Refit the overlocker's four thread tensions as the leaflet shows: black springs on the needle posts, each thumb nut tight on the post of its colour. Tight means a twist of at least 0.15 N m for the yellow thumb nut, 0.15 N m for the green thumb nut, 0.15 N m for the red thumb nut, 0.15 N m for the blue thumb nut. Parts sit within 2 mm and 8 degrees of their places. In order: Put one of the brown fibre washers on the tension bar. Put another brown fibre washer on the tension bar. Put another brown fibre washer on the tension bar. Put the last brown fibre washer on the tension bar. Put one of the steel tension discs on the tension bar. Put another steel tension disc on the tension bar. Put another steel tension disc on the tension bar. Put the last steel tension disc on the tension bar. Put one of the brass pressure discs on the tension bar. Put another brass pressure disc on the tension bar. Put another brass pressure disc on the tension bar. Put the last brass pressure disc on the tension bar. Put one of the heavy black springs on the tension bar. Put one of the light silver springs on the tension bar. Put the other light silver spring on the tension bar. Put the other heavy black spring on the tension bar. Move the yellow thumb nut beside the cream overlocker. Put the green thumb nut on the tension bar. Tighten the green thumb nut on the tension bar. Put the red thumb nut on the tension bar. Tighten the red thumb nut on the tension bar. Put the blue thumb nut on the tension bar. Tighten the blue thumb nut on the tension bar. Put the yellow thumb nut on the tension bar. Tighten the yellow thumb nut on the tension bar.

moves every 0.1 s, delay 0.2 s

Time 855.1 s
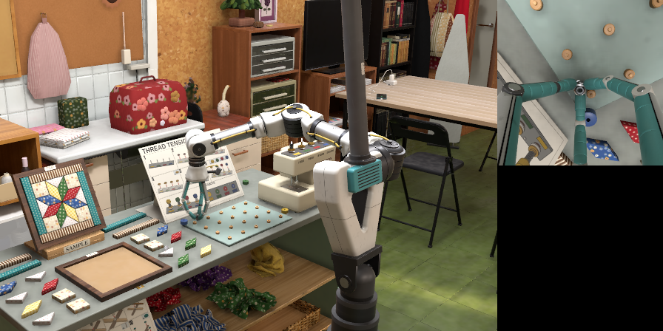C518 R457718788500600500477500403010t500488699i510506699m490506699e547622779

R538456521e536473521
R545456526e542472522
R549457528e546473521
R550458528e548478520
R550458528e548481518
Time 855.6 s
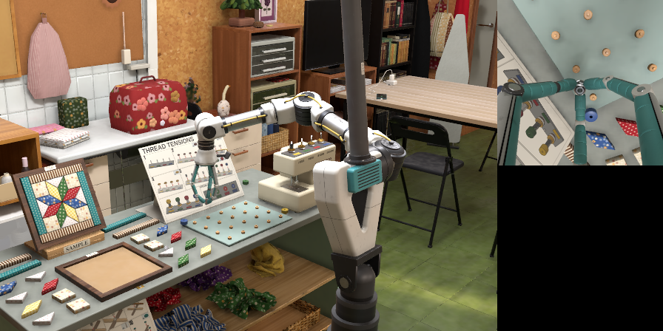C518 R467704794500600500477500403010t500488699i510506699m490506699e558613785

R550457529e546483515
R550458529e545484512
R550457529e545484509
R550458528e544488508
R550458528e544490506
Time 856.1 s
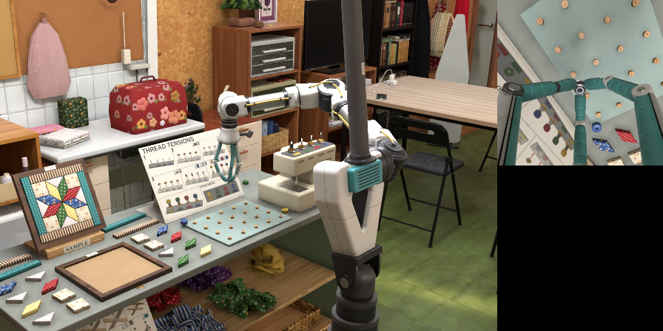C518 R488687806500600500477500403010t500488699i510506699m490506699e579604792

R550458529i487490494m513490494e541490504
R551458529
R552460529
R552462530
R554466531e537497500
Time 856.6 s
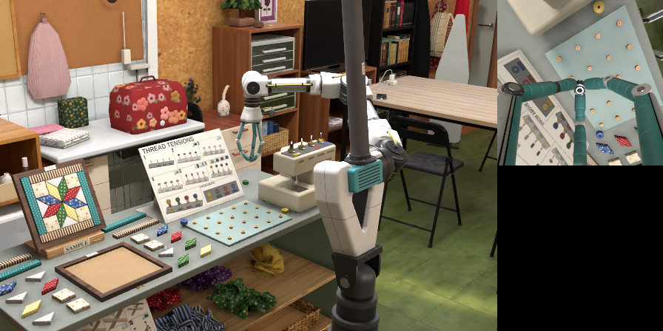C518 R511668820499600500477500403010t500488699i510506699m490505699e602598795

R555468532
R556472532
R558475533
R559479533e532505499
R559482534e530505498
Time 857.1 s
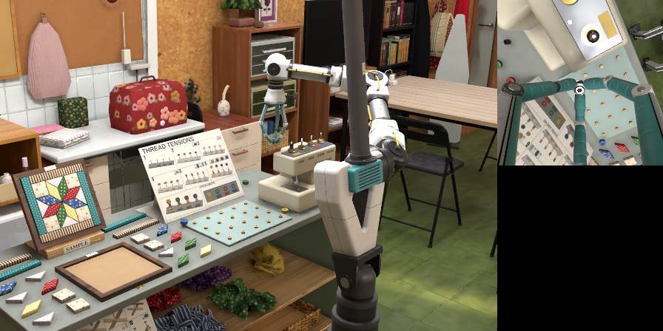C518 R533655834500600500477500403010t500488699i510506699m490505699e617598795

R559485534e527506498
R556489533e524509499
R550494528e520510500
R541496522e515508500
R528501514
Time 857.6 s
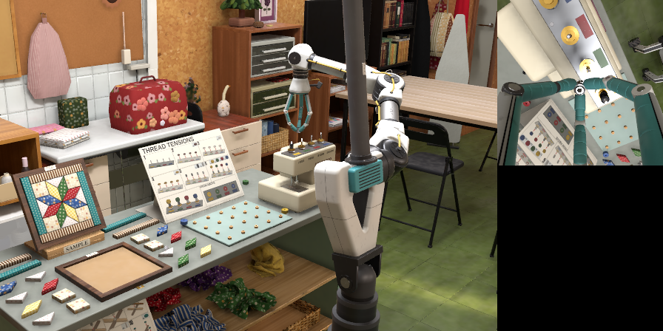C518 R557650848500600499477499403010t500488699i510506699m490505699e630601794

R517505508
hold
R503503500
hold
hold
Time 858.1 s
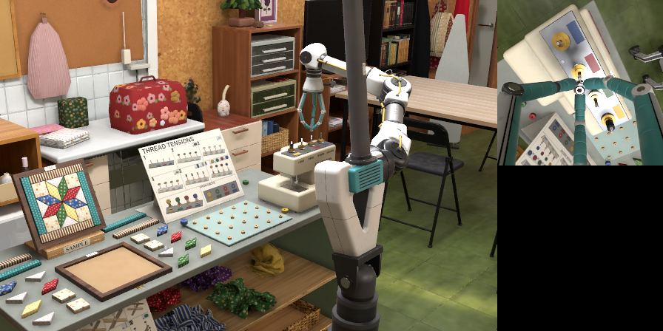C518 R567651854500600500477500403010t500488699i510506699m490505699e633603794

hold
R500502498
R500505498
R500507498
R500506498
R500505498t500511496i488490494m512490494
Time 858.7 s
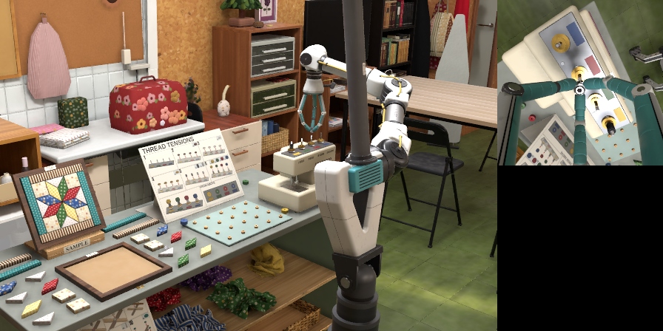C518 R567653854500600500477500403010t500488699i510506699m490505699e634604794

R500504498
R500505498
R500505498
R500506498
R500506498
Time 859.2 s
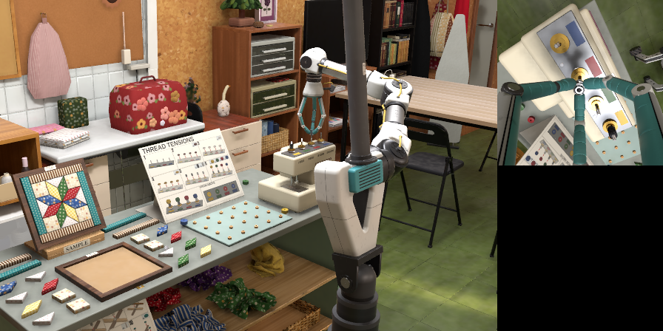C518 R567655854500600500477500403010t500487699i510505699m490505699e634605795

R500506498
R500505499
hold
R499501499
R500500498
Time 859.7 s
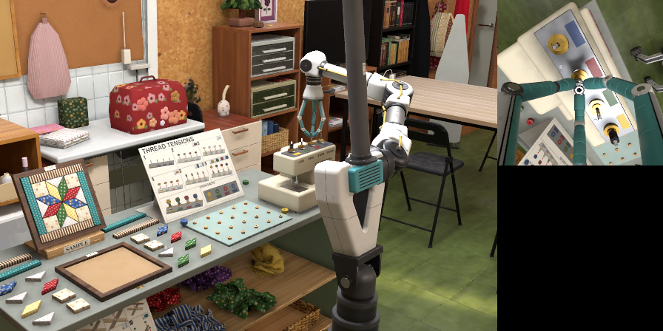C518 R567658854500600500477500403010t500488699i510505699m490505699e635606795

hold
R501499498
hold
R501499498
R500500498
hold
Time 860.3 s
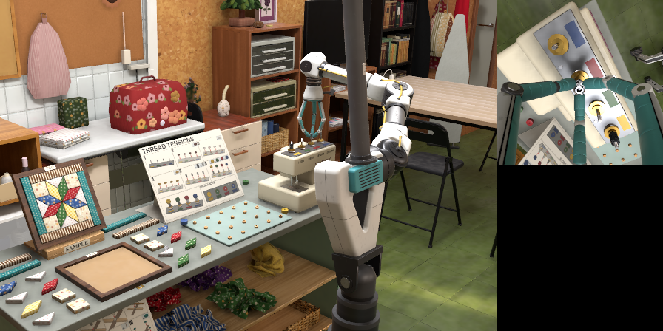C518 R567659854500600500477500403010t500488699i510505699m490505699e635606795

hold
hold
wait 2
R500503498
R500507498
R500509498
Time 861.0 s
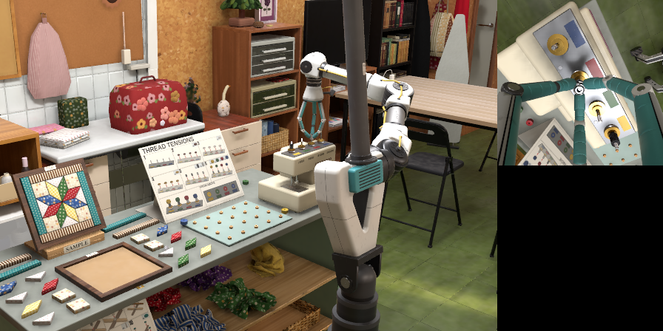C518 R567659854500600500477500403010t500488699i510505699m490505699e636607795

R500508499
hold
hold
hold
hold
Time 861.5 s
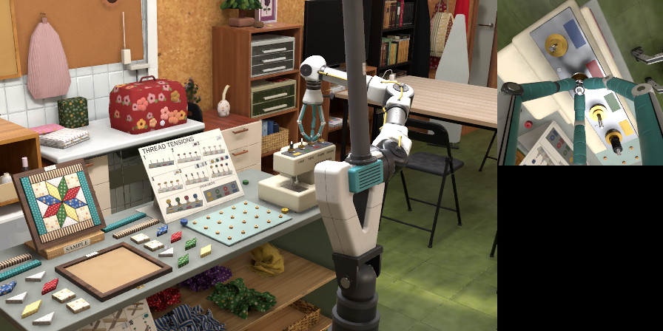C518 R567662854500600500477500403010t500488699i510505699m490505699e636608795

Rt500506498i494495498m506495498
Rt500499500i500500501m500500501
Ri501500500m499500500
Rt500498500i501501500m499501500
Rt500498500i502501499m498501499
Rt500497500
Ri503501500m497501500
Ri502501500m497502500
Ri502501500
Rt500499500i501501500
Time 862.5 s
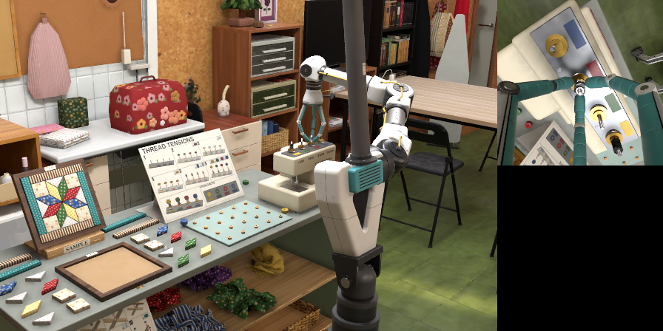C518 R567663854500600500477500403018t500483699i513507699m487507699e636608795

R500496498
R500493498
R500488498
R499482497e494492499
R493478491500502500500e492490499
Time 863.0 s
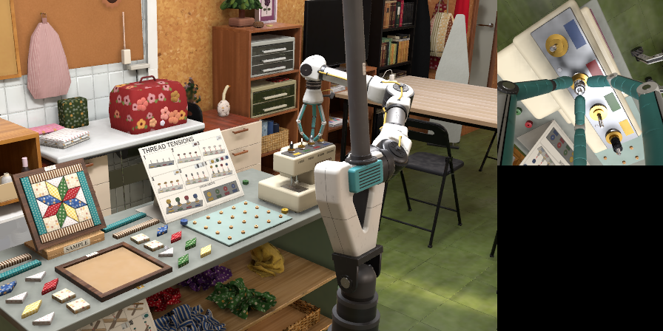C518 R567662854500600500477500403022t500482699i515508699m485508699e636608795

R482477481500504500500e488486499
R469479469500507500500e485485499
R458484459500508500500e483486499
R452489452500509500500e481486499
R449492449500510500500e478486499
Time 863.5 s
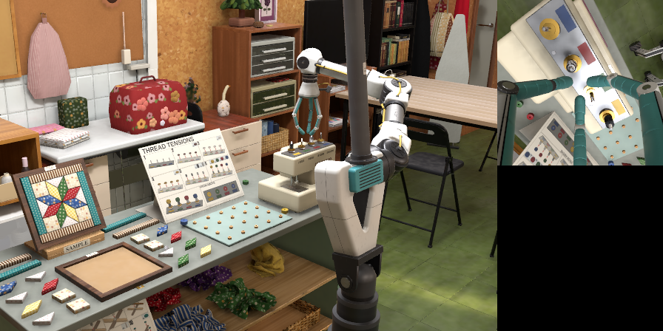C518 R561654848500600500472500404022t500482699i515508699m485508699e633603794

R448495448500510500500e475486499
R447498448500511500500e473486498
R447502449500510500500e470487498
R448505449499510500500e467488498
R448509449499510501500e466490498
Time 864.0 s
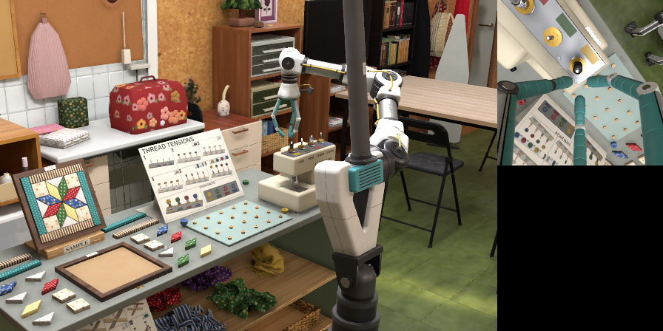C518 R540652828501600500459501409022t500482699i515508699m485508699e624597793

R448512449499510501500e464491497
R449515449500510501500e462491496
R450518450500510501500e460492495
R450521451500510501500
R451524452500510501500
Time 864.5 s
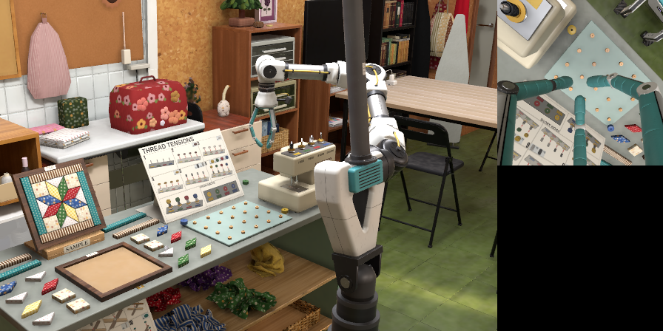C518 R518657808501600500446500416022t500482699i515508699m485508699e609591792

R451526453500510501500e455500493
R452528453500510500500e453501491
R453528453500511500500e452501488
R453529453499511501500e451505488
R453529453500510501500e450506485
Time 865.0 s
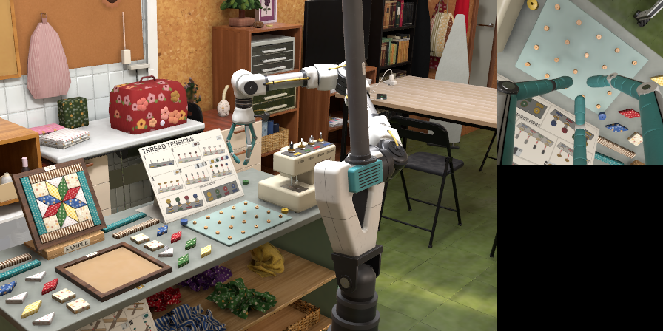C518 R496669787501600500433501426022t500482699i515508699m485508699e587589787

R453530453500510501500e448509483
R452529453500510501500e448510480
R452530453500510501500e448513478
R452529454500510501500e449514475
R453530453500510501500e448518473
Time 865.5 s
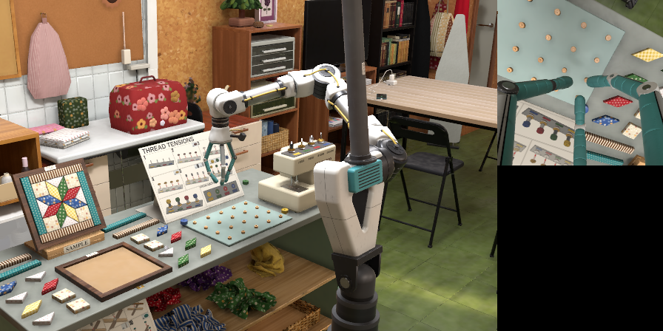C518 R478680770501600500424501435022t500482699i515508699m485508699e570590781

R453529453500510501500e449520470
R453530453500510501500e449523467
R453529453500510501500e450525464
R453529453500510501500
R453529453500510501500
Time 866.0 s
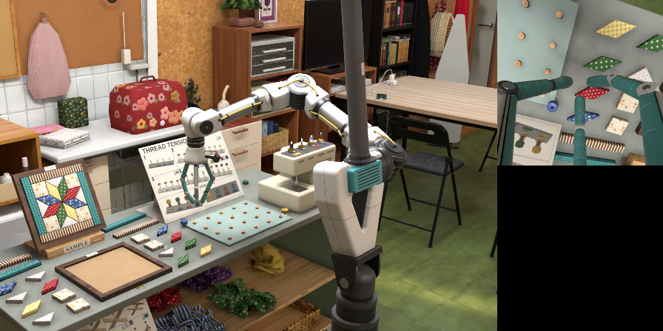C518 R458693751501600500415501447022t500482699i515508699m485508699e548597769

R453530453500510501500e454537454
R458531459500510501500e460536455
R467533467500508501500e468533460
R479531478500506501500e479531475
R489527488e488529490
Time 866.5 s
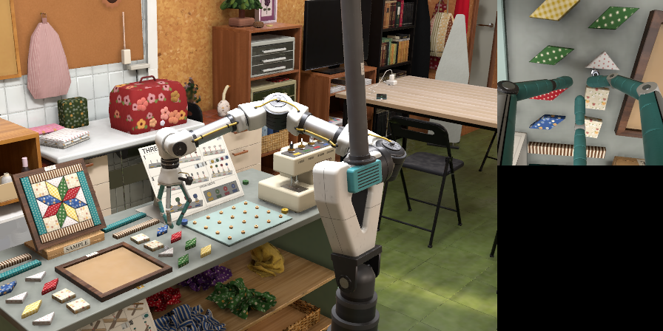C518 R439705733501600499409501460022t500482699i515508699m485508699e529610751

R496519495e494524500
R500511499e497516503
Re499509503
R501500499
hold
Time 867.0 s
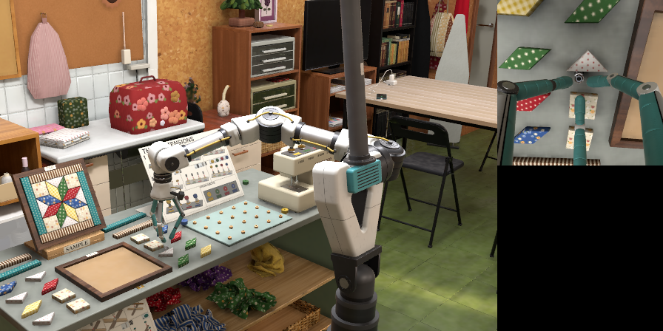C518 R435715729501600499407500463022t500482699i515508699m485508699e523620746

hold
R500505500t500498500i502502500m498501500
R500512501
R500517501
R500518501501500500500
R500515500
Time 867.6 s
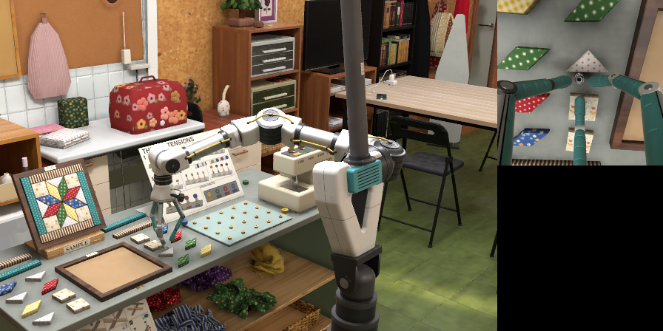C518 R435718730500600499407500463027t500480699i517510699m483509699e523622746

R500512500
R501509499
R501506499
R503503498
R504500497
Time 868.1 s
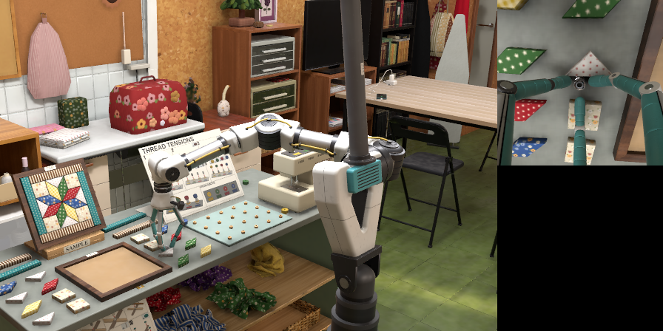C518 R435723730500600500407500463027t500480699i517510699m483510699e522626746

R504500497
hold
hold
hold
Rt500503500i499499500m502499500
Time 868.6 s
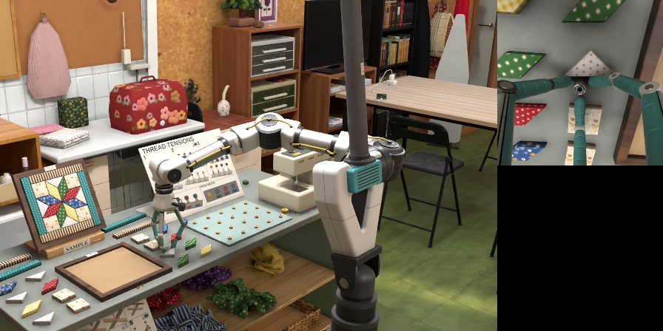C518 R436724729500600500407500463027t500480699i517510699m483509699e523625747

Rt500505500i497498500m503498500
hold
Rt500505500i497498500m503498500
Rt500505500i497498500m503498500
Rt500505500i497498500m503498500
Rt500505500i497498500m503499500
Rt500499500i501500500m504498500
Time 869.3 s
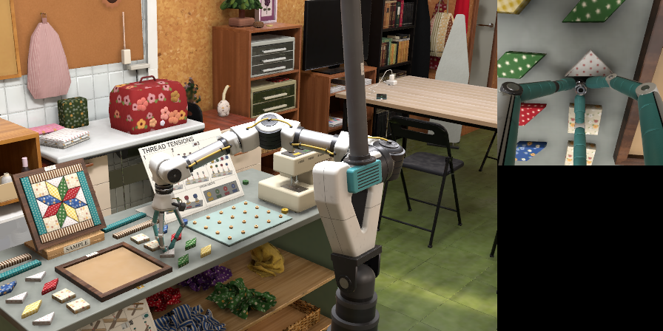C518 R436724729500600500407500463014t500488699i513508699m488507699e523625747

Rt500503498i496497498m504498498
Rt500508497i490494496m509495496
Ri489494496m507496497
Rt500507498
hold
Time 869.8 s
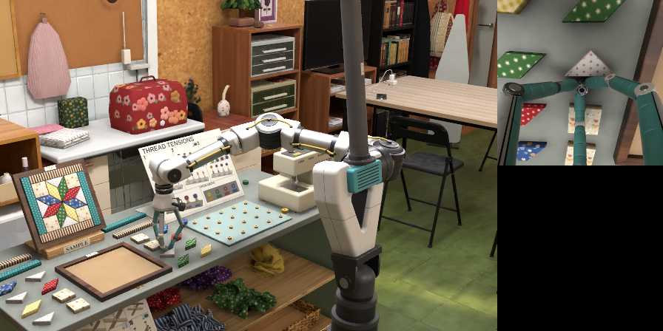C518 R436724729500600500407500463011t500490699i512507699m490505698e523625747

Ri489493496m508496497
hold
Rm509496497
Rt500507498
R501496499i488492496m510496497
R501492499t500507497
R501485500t500508497i488492495e500492498
R502478501i487492495m510495496
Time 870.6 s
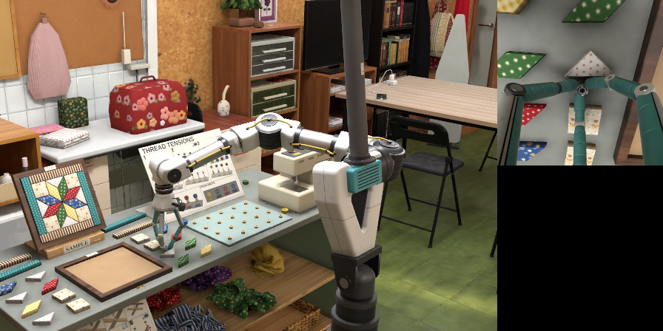C518 R436724729500600500407500463010t500491699i512507699m490505699e523625747

R508472508
R519467520m511495496
R531467534i486491494e527471537
R540468544e535470545
R544470549t500508497m512495495e540470545
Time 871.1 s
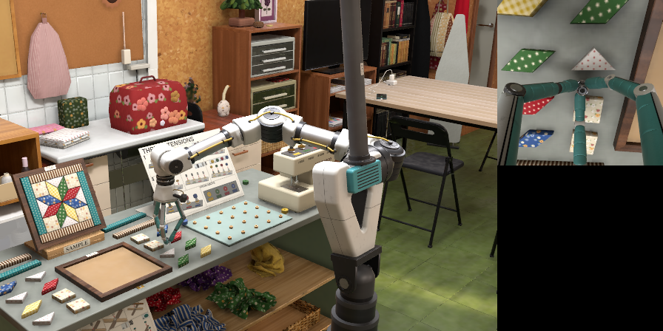C518 R438716731500600500407500463010t500491699i512507699m490505699e525619750

R546472550t500509497e543474544
R546472551
R546472550
R545472550e545483534
R545473550e546483530
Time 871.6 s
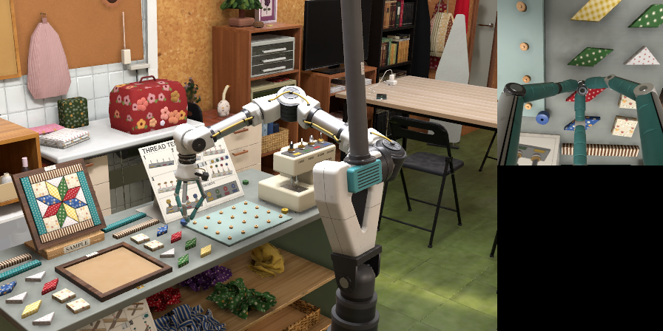C518 R456702753499600500407500463010t500491699i512507699m490505698e547604772

R544472550e546485527
R545471550e546489526
R545472549e547492524
R545473549e548492521
R545472550e545493518
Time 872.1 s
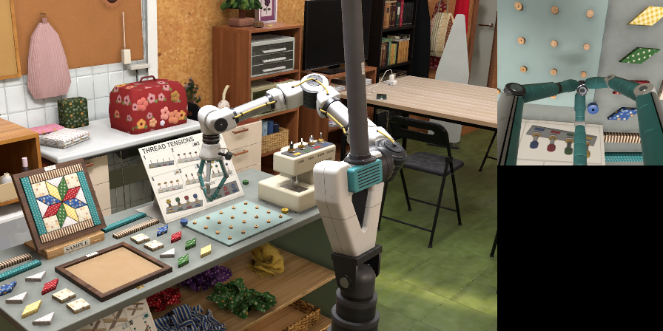C518 R473692773499600500407500463010t500491699i512507699m490505698e563598782

R545471549e545495516
R545472550e544497514
R544473550e542500513
R545472550e541499510
R545472550e537501509
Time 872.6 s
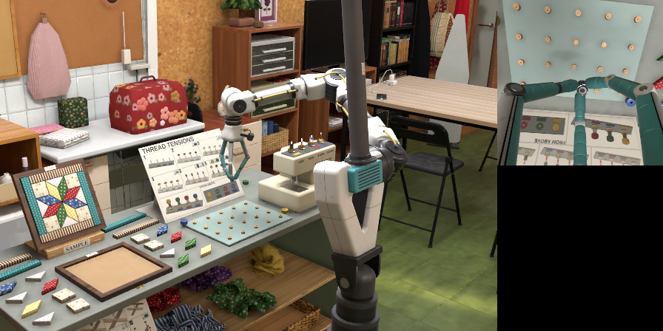C518 R492681794500600500407500463010t500491699i512507699m490505698e583595790

R545472550e535501507
R544472550e533503506
R544472549e530504505
R545471550e528503503
R545472549t501508498i485492494m511496496e525503502
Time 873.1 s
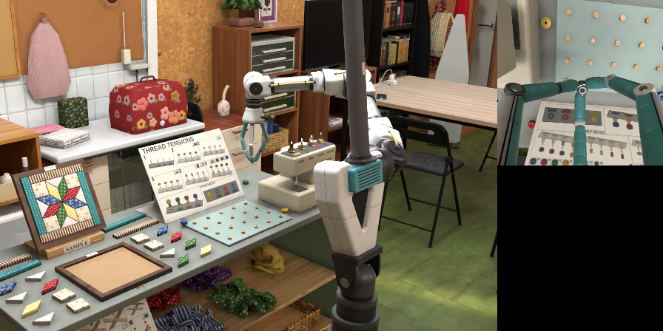C518 R510670815500600500407500463010t500491699i512507699m490505698e600595793

R546472549e521503502
R548474547e519504502
R550476547e518503501
R552477545
R555479543
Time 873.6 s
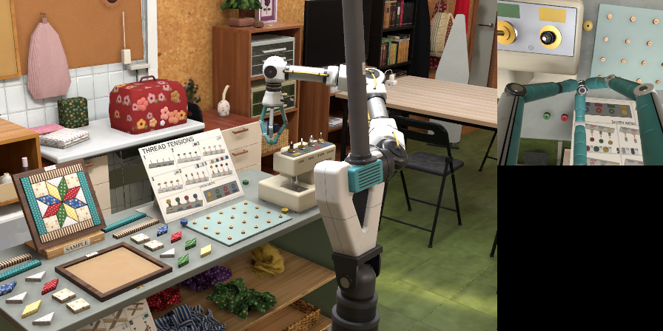C518 R529659836500600500407500463010t500491699i512507699m490506698e611595794

R557481540
R560484537e519505501
R561486534
R563488530
R559492525
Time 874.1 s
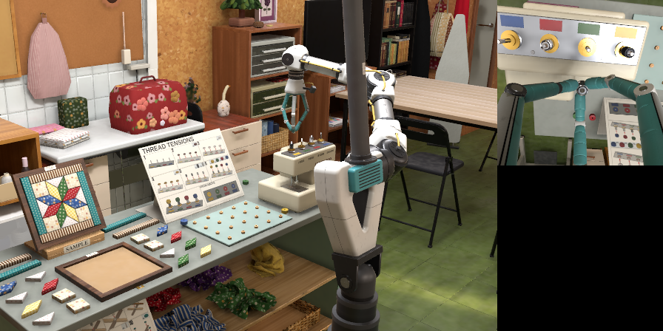C518 R551652854500600500407499463010t500491699i512507699m490506698e620597794

R552495519
R539499512
R526503506
R513505502t501508497i485491493
R506504500
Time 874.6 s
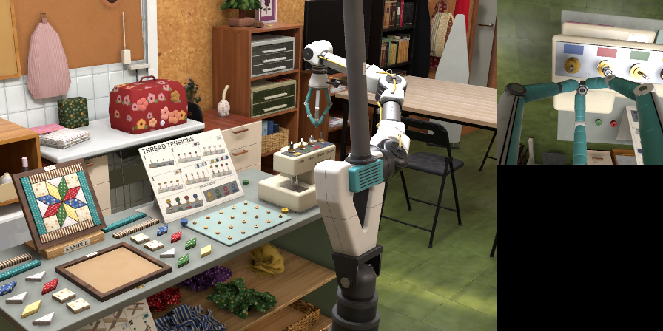C518 R574649865500600500407500463010t500491699i512507699m490506698e630600794

hold
hold
hold
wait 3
R499498497t501508497m511497497
Re496498500
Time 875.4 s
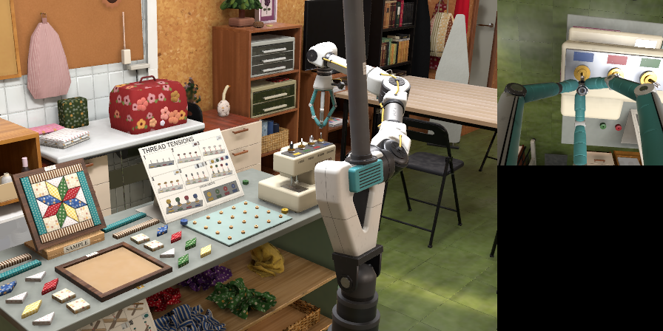C518 R578651866500600500407500463010t500491699i511507699m490506698e632602794

hold
hold
hold
hold
R501502498
R501506498
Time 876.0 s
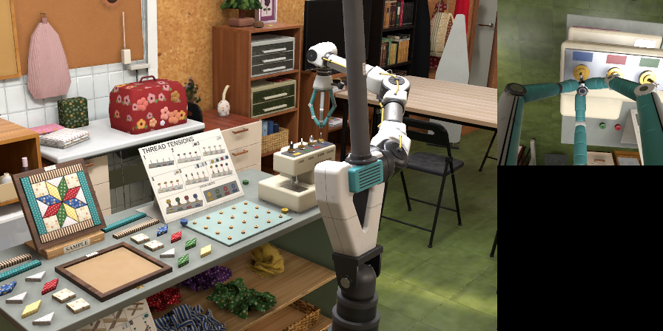C518 R578651866500600500407500463010t500491699i511507699m490506699e632601794

R502508497
R502508497
R501506497
R501505498
R500505498
